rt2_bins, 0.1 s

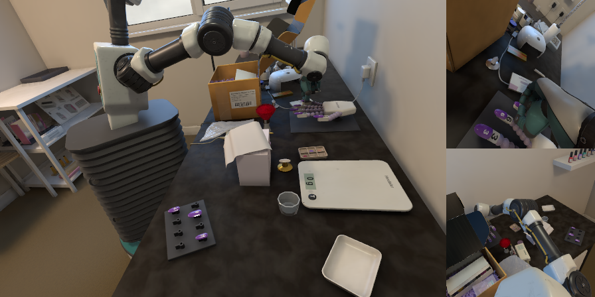R 614 -431 796, -5 -9 -99, 60 79 -10, 0, tips 17 38 101, 19 56 107, 7 44 67, -10 42 59, -21 40 54. Base. Camera -17 -1055 1195, 32 77 -55, 87 -47 -16

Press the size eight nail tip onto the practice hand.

0 128 128 128 128 128 128 255 128 128 128 128 128 128 128 128 128 128 128 128 128 128 128 128 128 128
